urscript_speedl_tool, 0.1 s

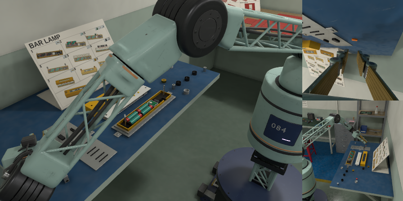R -374 566 581, -37 41 84, -92 0 -40, 30. Base. Camera 1408, 0 58 82, 100 0 0

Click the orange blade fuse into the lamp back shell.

speedl(in_tool([0.071, 0.003, 0.023, 0.00, 0.00, 0.00]), a=5)
rq_move(212)
set_base([0.000, 0.000, 0.00])
